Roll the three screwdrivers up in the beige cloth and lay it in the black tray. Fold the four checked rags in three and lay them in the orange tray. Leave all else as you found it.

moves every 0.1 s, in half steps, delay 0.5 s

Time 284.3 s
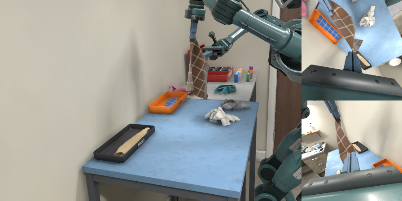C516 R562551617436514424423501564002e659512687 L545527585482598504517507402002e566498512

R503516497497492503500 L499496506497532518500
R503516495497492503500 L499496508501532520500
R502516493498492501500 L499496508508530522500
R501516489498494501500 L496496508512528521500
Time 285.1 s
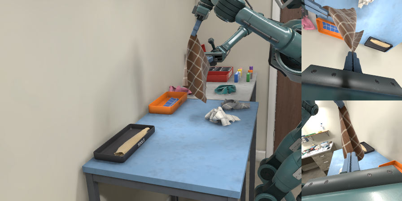C516 R564558615447507416416500554002e654517686 L546524588457589515469501405002e567496508

R494516474498492501500 L499494508515530521500
R495516475498494501500 L499492508514528520500
R494514477498494501500 L501494507514528520500
R494514479500494500500 L501494507515528521500
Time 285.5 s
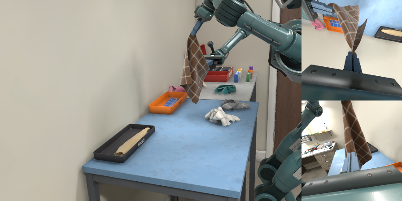C516 R563561611450506413413500550002e650519686 L546523590450580533450504414002e566499501

R495514478500494500500 L499492506516528520500
R494512479498494501500 L499494506520526518500
R490512482498494501500 L498494507524526517500
R489512483500494500500 L498496507525524515500
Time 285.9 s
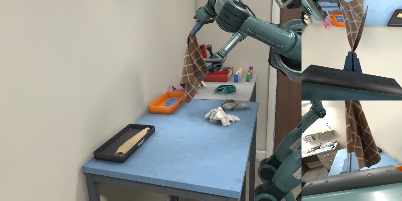C516 R562564606455504411411500545002e644522684 L546522592448567552432504427002e565503492

R490512482500496500500 L498498507527524514500
R492512484499496498500 L498500507527526514500
R491510486499496498500 L497500505527526514500
R491508489500494500500 L498496504526524513500
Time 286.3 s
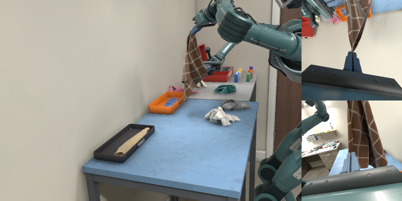C516 R560566601458502409409500542002e639524682 L546521593451552570418502442002e565511484

R495508491500494500500 L501496504526524513500
L501496502518514509500
R499506498 L500496500
hold
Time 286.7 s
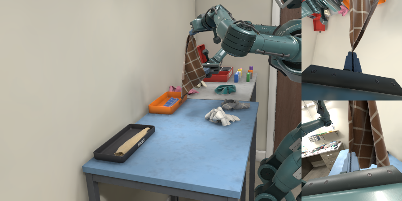C516 R558568598461500408408500539002e635527679 L546522595462533586409502459002e565521475

hold
hold
hold
hold
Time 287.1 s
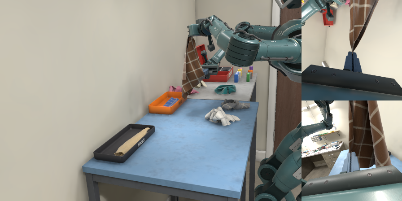C516 R557568596464499407407500536002e632528677 L546522595471517594404501471002e567528470

hold
hold
hold
hold
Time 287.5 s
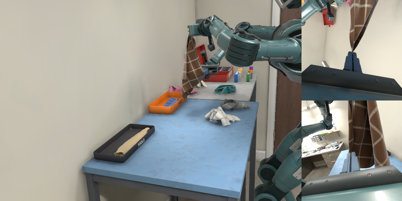C516 R557568596464499407407500536002e632528677 L546521595471518594404501471002e567528470

hold
hold
hold
R503500500
